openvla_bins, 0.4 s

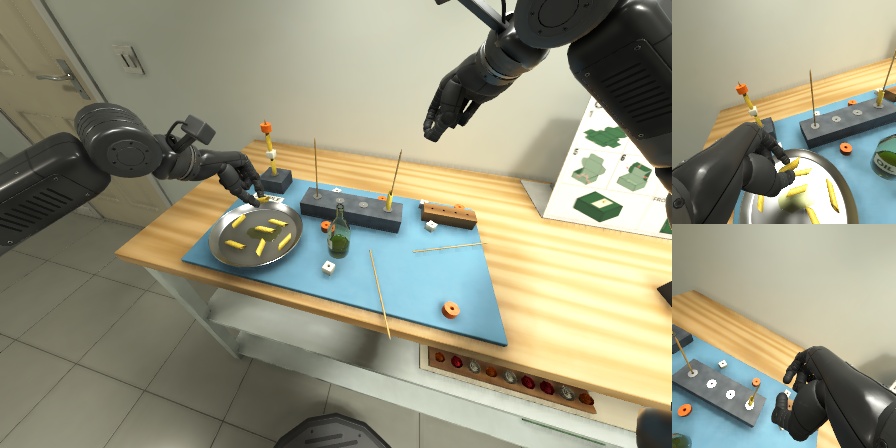R 162 -157 404, -28 65 71, 22 -67 71, 6, tips 18 32 107, 18 62 108, 6 44 74, -10 40 66, -21 39 60. L -166 -55 471, 38 66 65, -17 74 -65, 0, tips 15 -36 125, 16 -59 125, 6 -43 72, -10 -40 65, -22 -39 58. Base. Head -8 35. Camera 407, 2 -71 -70

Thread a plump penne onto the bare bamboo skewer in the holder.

128 128 128 128 128 128 17 128 128 128 128 128 128 128 128 128 128 128 128 128 128 128 148 100 121 127 156 76 0 128 128 128 128 128 128 128 128 128 128 128 128 128 128 128 128 128 128 128 128
